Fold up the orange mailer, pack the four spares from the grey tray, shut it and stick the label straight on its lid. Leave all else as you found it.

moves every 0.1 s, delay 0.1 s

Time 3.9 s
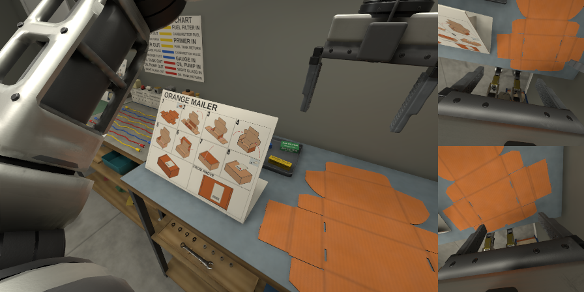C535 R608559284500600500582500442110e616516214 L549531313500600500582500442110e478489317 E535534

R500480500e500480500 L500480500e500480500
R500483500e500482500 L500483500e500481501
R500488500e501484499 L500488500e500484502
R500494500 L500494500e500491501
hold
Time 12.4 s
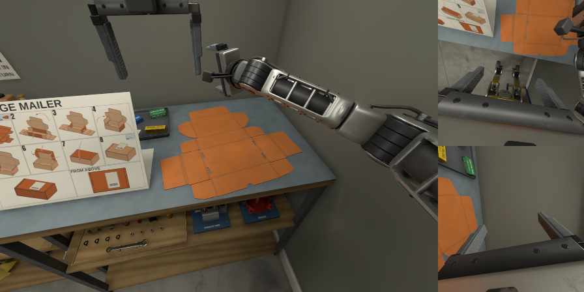C543 R495553397454523586479403515110e577552307 L475530325500600500599500515110e421487278 E491543

hold
R501500501499501500500
R506503502497503502500
R514508504493507506500
R525514505488513509500e501513495
R534521504483518512500e501518493
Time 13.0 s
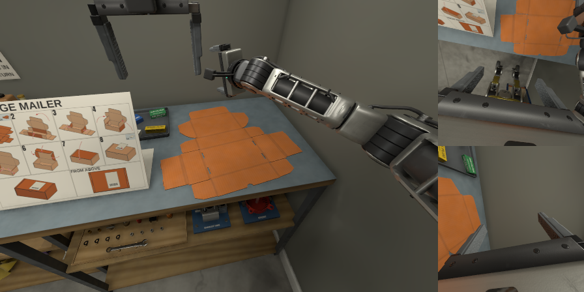C543 R498555398458526587484404521110e578552307 L475530325500600500599500515110e421487278 E491543

R542529501479522516500e501521492
R551537497475525518500e503523489
R557543490473528518500e504524487
R560548481471531518500e504525485
R560551472470532518500e504525484
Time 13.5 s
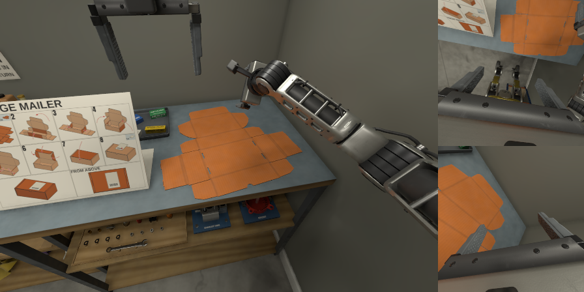C543 R523572397484554582529423556110e579564302 L475530325500600500599500515110e421487278 E491543

R558550464470532517500e504523483
R554547458470532515500e504522482
R547542454472529512500e504519483
R540535454475525509500e504516484
R533526459479522507500e503513486
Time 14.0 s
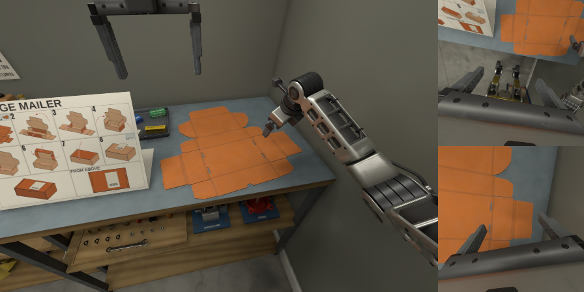C543 R553598376501589545581473552110e582577292 L475530325500600500599500515110e421487278 E491543

R524519466484517505500e502510489
R515512476489511503500e501507492
R508506487494506502500
hold
hold
